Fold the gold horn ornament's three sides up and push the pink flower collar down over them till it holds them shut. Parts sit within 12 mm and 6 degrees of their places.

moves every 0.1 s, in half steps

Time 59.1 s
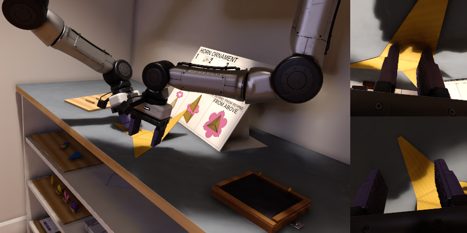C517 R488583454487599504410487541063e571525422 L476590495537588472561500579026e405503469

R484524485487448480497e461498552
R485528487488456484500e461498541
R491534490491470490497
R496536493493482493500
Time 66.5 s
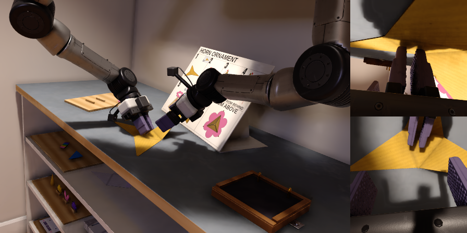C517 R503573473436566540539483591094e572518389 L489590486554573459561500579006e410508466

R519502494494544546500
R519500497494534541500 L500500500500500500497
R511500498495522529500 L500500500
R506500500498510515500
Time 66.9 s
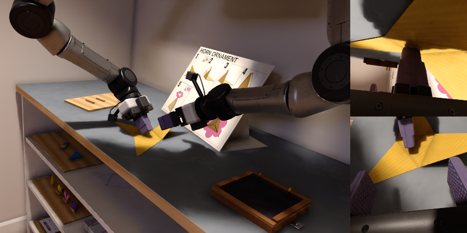C517 R506573473431551552561500580094e579516386 L489590486554574459561500579000e410508466

hold
hold
R499488501501500499497e497498494 L500492500500500500526
R499472501e491494484 L499482501
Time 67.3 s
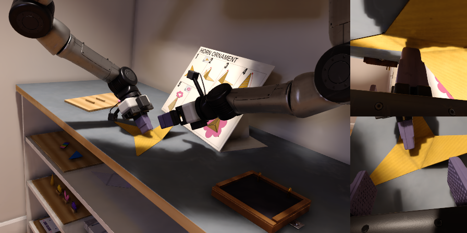C517 R506571473431550553561500579094e580516387 L489588486554574459561500579000e410508466

R497454497500498497500 L491480508503500503500
R496444496502496493496 L482482516507500507500
R492458494508490482500 L471494527511500515500e482480519
R486484491513480469497 L460506539515500519500
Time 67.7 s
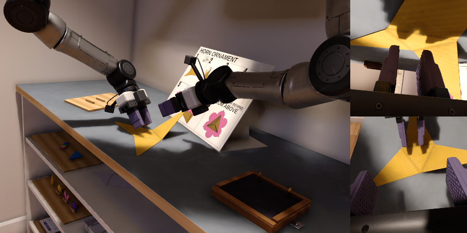C517 R505562471433555551556491583087e575513380 L484586490548580463561500579026e406505468

R482506489514472460500 L457512542516500520500
R481520485515468454497 L462514538515498519500
R481526482515464454500 L474518524509498513500
R480526481513460455497e488510519 L485518514505500506500
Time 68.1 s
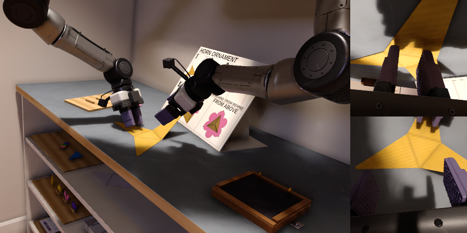C517 R501566468442570542526467591081e568513380 L477589497538588471560500580026e405502470

R482526484510458455500e493512525 L494512505
R481528482509456456497
R479526484509454459500
R481526482507452461497
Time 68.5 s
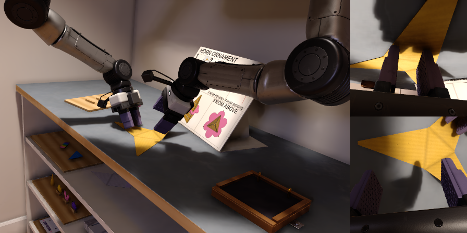C517 R496572464455584531483458589075e567516386 L476590497538588471560500580026e405503470

R481524482506452462500
R481524482502450463497
R481524482499450466500e496520552 L500500500
R482524484498448469497e498520557
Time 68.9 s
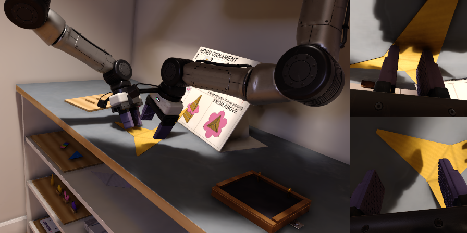C517 R492577460470594518442467574069e565520395 L476590497538588471560500580026e405503470

R482524481497446470500
R481524479493444471497
R482524481490444474500
R482522484490446477497
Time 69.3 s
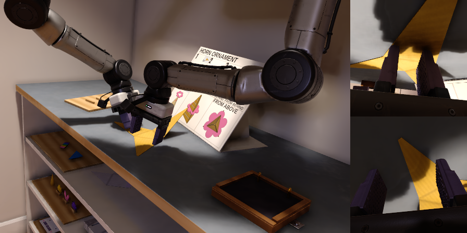C517 R488583456486599504411485544063e562523407 L477590497538588471560500580026e405503470

R482524484488448478500
R482528484488452481497
R489532488489464488500
R493536493492478494497
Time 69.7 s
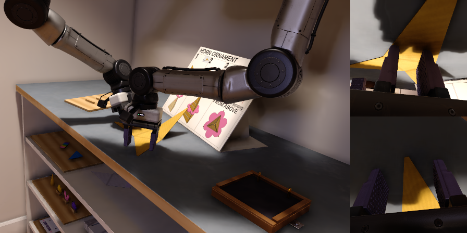C517 R485589453498600494401499515057e556523417 L476590497538588471560500580026e405503470

R499534496496490496500
R499524499499498499497e495500515
R500512500
R501504501500500500497
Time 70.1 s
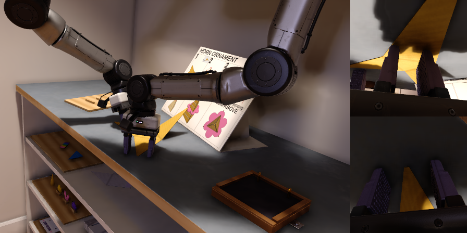C517 R485593453499600493401500512052e555523420 L477590497538588471560500580026e405503470

hold
R503502500500500500497
hold
hold
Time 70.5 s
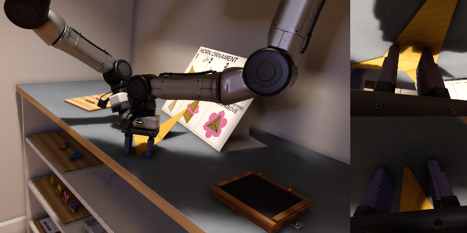C517 R485593453499600493401500512048e555523420 L476590497538588471560500580026e405503470

R503502503500500500497 L503500506501500501500
R503502506 L504502510
R504502510500502500497 L504508510
R504504513 L503512506499498501500
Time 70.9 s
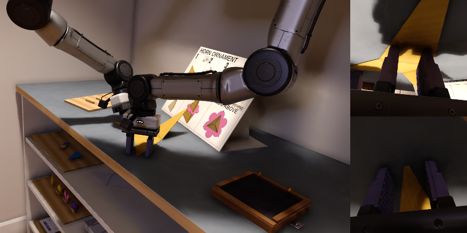C517 R485593454499600493401500512042e555523420 L477591498537588472560500580026e406503471

L503508503
R504504510501500499497
hold
R504504507500500500497
